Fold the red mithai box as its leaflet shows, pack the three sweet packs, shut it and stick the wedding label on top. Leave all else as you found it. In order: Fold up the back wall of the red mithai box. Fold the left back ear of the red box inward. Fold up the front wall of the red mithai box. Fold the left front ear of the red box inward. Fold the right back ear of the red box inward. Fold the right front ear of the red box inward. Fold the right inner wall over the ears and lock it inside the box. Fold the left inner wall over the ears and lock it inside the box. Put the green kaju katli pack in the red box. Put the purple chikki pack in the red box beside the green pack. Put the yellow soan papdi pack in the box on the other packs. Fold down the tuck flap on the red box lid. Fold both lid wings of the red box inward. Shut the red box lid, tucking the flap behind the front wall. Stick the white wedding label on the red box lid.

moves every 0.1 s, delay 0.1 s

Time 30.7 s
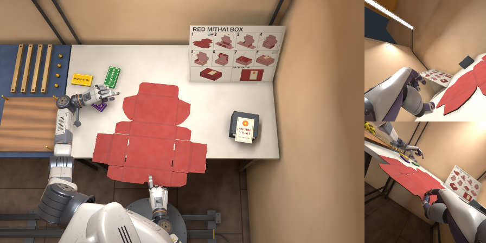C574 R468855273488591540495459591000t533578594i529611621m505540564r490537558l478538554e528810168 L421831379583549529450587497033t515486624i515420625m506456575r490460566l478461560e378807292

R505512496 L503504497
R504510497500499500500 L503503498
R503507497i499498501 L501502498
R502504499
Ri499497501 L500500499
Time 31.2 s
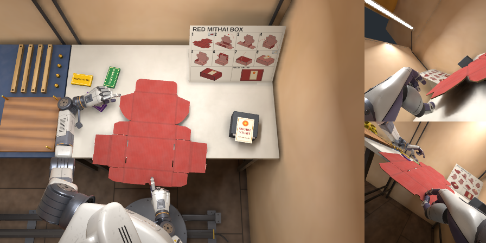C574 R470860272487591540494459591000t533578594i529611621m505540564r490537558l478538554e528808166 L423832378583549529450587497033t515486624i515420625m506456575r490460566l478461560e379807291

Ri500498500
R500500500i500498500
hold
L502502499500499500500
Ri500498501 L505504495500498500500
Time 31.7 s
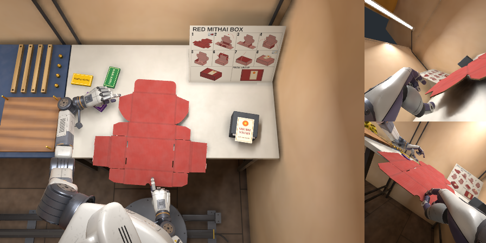C574 R470860272487591540494459591000t533578594i529610621m505540564r490537558l478538554e528808166 L423832378582549529450587497033t515486624i515420625m506456575r490460566l478461560e379808290

L511506492500497500500
L516506491500497500500
L520505493e506507487
L522502496
L520499498
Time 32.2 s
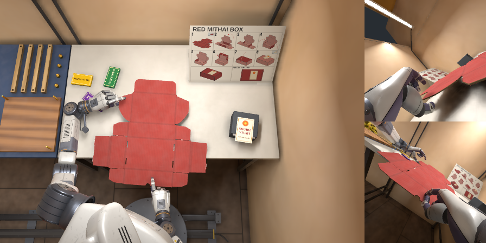C574 R470860272487591540495459591000t533578594i529609621m505540564r490537558l478538554e528808166 L430835374581549532450586495033t515486624i515420625m506456575r490460566l478461560e381811284

L514495499
L507493499
Ri500499501 L502492499
R500498500i500501500 L500494500
R500493500
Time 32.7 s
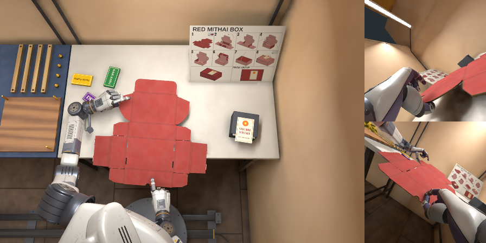C574 R470860272487591540495459591000t533578594i529609622m505540564r490537558l478538554e528808166 L434832374581549532450587495033t515487624i515420625m506456575r490460566l478461560e382812283

R500486500500500499500
R499480501
R500478508500499498500
R500479521499497497500
R501482535499495497500e516514543
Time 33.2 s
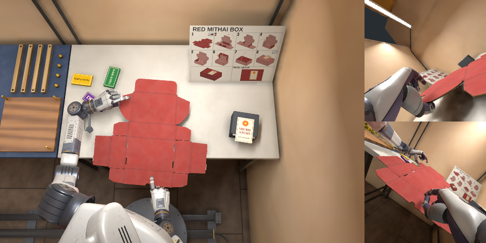C574 R470851275489591539492460591000t533578594i529610622m505540564r490537558l478538554e531809170 L434832374581549532450587495033t516487624i515420625m506456575r490460566l478461560e382812283

R501485546498493496500
R501489552498493496500
R498493554497493495500 L500500500
R495498550497494495500
R495503541498495496500
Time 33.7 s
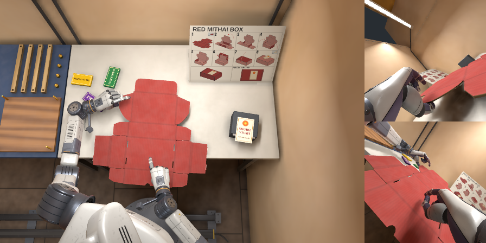C574 R470847298492593535479464591000t533578594i529610622m505540564r490537558l478538554e536816198 L434832374581549532450587495033t516487624i515420625m506456575r490460566l478461560e382812283

R496508528499497497500
R498512514499499499500 L500499499
R499514505 L500499498
R500515502499500500500e500500502 L500499497
R500515502e500500502
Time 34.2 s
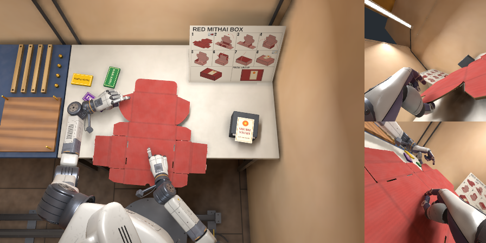C574 R469851306493594533476467591000t533578594i529610621m505540564r490537558l478538554e534817206 L434832374581549532450587495033t515487624i515420625m506456575r490460566l478461560e382812283

R500514502i500499500e499501502 L500500499
R500512502e497501502 L499500501t500499500
R499509504i500496501 L497500503
R497508507 L496500507
R495507510i501496502 L494500510
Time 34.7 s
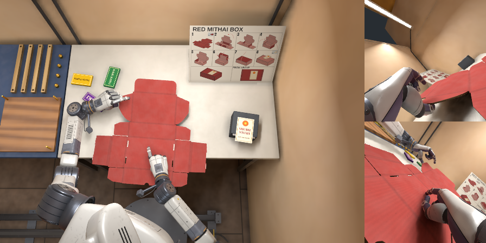C574 R468854307492594534476465591000t533578594i529614619m505540564r490537558l478538554e534817206 L433831374581549532450587495035t515488624i515420625m506456575r490460566l478461560e382812282

R493508511 L493500512t500498501
R493508512 L492500512
R493508511i500493503 L493500511t501497501
R494508509t500498502 L494501509
R496509506t500498503i500491503 L496501506t501496500
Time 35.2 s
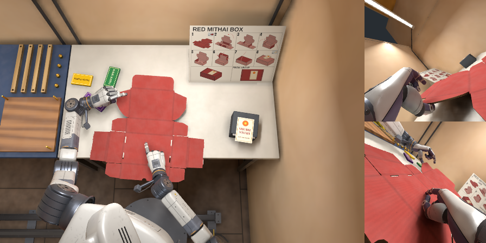C574 R465855312492593535476465590000t533579593i529614619m505540564r490537558l478538554e530818211 L430831379582548532450587496035t514488625i515420625m506456575r490460566l478461560e382810288

R498511504i500491504
Rt500497503i501491504 Lt501497499
R501512501i501491504
Ri501489504
Rt500497503 L500501502t502498500
hold
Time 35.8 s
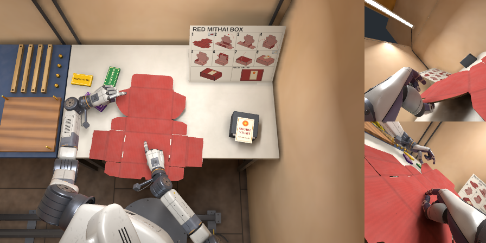C574 R464854314491593536477463590000t533578594i528612621m505540564r490537558l478538554e529818212 L430831380581548532450587496032t515486624i515420625m506456575r490460566l478461560e382809290

Ri501489504 Lt502499500
Rt500497503 L504503502
Ri501488504 L510506502500501500500
L517509502500503500500
L522509501501503500500
L524504498502502500500
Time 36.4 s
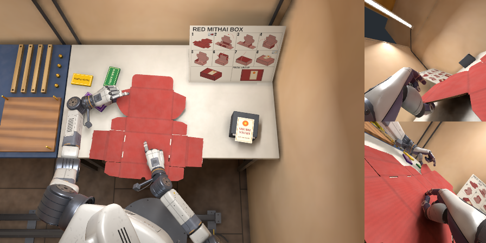C574 R464854314491593536477463590000t533578594i529611621m505540564r490537558l478538554e529818212 L435834380582548530450587497034t515487624i515420625m506456575r490460566l478461560e385809292

Rt500498503i501488503 L522497494505501499500
L515489486509501499500
L508483479512500499500e496510474
R500513498495500497500i502487504 L504479474515500499500t503495501e493511469
L502479471517500498500e495510468
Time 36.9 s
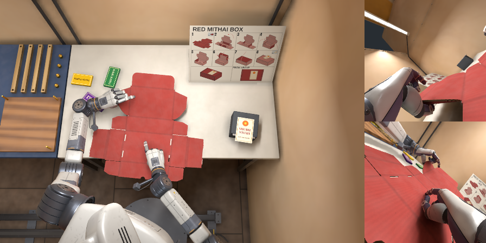C574 R464854314491593536477463590000t533578594i528611620m505540564r490537558l478538554e529818212 L440828373583542536451586512036t513489624i515420625m506456575r490460566l478461560e385813283

L501484469518500498500t505494501
Ri502486504 L500489468519500498500t506493500
Ri502486505 L500494466519501497500t507493500l501501499
L499497467519501497500t508492500
Ri502485505 L500499472516500498500
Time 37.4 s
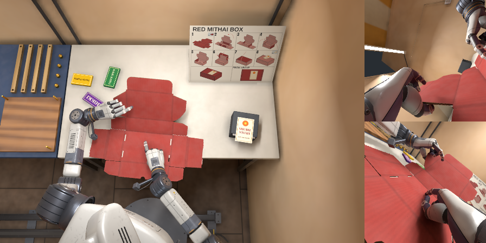C574 R464854314491593536477463590000t533578595i528611621m505540564r490537558l478538554e529818212 L439821359584526547453579539035t512488624i515420625m506456575r490460566l479461559e385816270

L501501479512500498500t508492500
L501503491503500499500t508493500
Ri502485504 L501503504494501499500t509493500
Ri502484504 L501505516485500500500
L500505524480500500500t509493499l500500501
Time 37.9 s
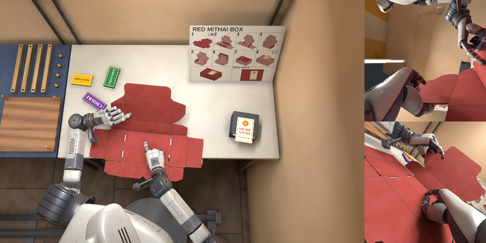C574 R464854314491593536477463590000t533578595i528611621m505540564r490537558l478538554e529818212 L439821357584525548453578542033t515486624i515420625m506456575r490460566l479461559e385817268

Rt500498502 L496505530478500501500
L491505533478500501500
L482504535480498502500t501496500e486488529
Ri502484505 L474504535482498504500t498498500
Rt500498501 L464503534485497506500t497500501
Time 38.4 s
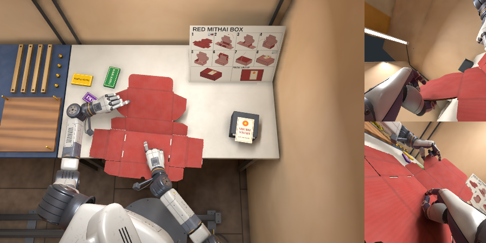C574 R464854314491593536477463590000t533578595i529611621m505540564r490537558l478538554e529818212 L435823370583540539452586516028t522482624i515420625m506456575r490460567l479461560e383814278

L457501534488496508500t496501500
L460499534491494511500t496502500
L466498536492493513500t496503500
Ri501483505 L477498538493492515500t497504500
L484498540494491516500
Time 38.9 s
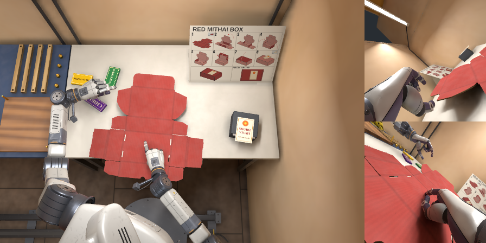C574 R464854314491593536477463590000t533578594i529611621m505540564r490537558l478538554e528818212 L417823386572559536438578497031t516484624i515420625m506456575r490460567l479461560e374805291

R501513498 L491499535495492515500
Rt499499502 L493499528496493512500
L496500517
Ri501483504 L497500508500498503500
L500502502
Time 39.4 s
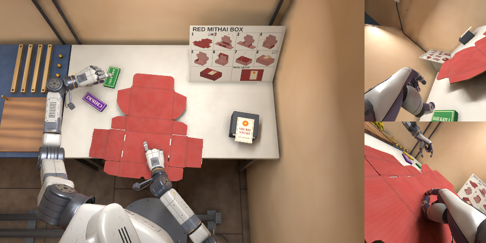C574 R464854314491593536477463590000t533578594i530611621m505540564r490537558l478538554e529818212 L412823399556573539425565485033t515487624i515420625m506456575r490460567l479461560e371798300

Ri500482504
hold
Ri500482505
Ri499482505
Ri499481505 L500502502
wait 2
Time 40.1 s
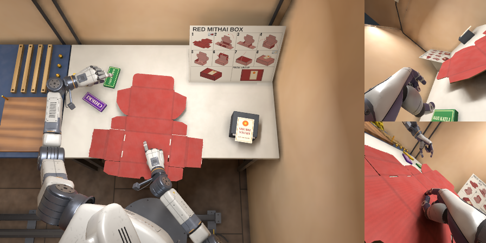C574 R464854314491593536477463590000t532578594i530611621m505540564r490537558l478538554e529818212 L412823399556573539425565486033t515487624i515420625m506456575r490460567l479461560e371798300

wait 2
Ri498480506 Lt513495501i500491500m500500504
Lt539475495i503472496m499492528r499500515l500500502
Rt500499502 Lt553452480i506450482m497451550r497480544l497495526
Lt540435463i509453478m498407533r492431550l488464544
Lt504432454i509468478m499405502r493400517l484425528
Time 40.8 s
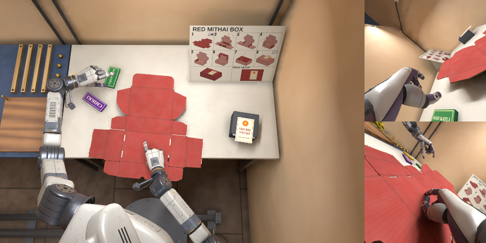C574 R464854314491593536477463590000t532578595i529610621m505540564r490537558l478538554e529818212 L412823399556573539425565486033t563455615i519381616m505432619r489454599l476462576e371798300

Li506484486m500440481r496420491l484425502
Lt488477482i503493493r500463482l488455485
Rt501499500i498481505 Lt494494496i502500501m501502501r500493494
Lt495506509i502509509m501547519r501522513l500504503
Lt489515517i502522518m501595499r504575511l505540515
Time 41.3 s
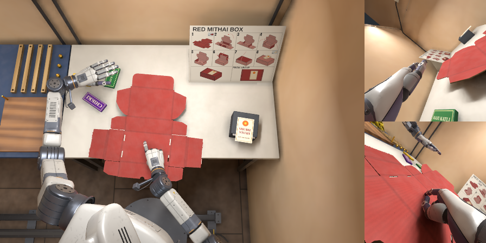C574 R464854314491593536477463590000t532578595i529610621m505540564r490537558l478538554e529818212 L412823399556573539425565486028t560398574i527358598m504353609r483361604l461382590e371798300

Lt481520517i502522516m501596458r507598473l514576495
Lt478517510i501521513m501558442r506572441l515571463
Lt485509503i500514507r503528449l518536451
Ri498481504 Lt492504501l508507471
Lt499503501m500500493r500500496l499500489
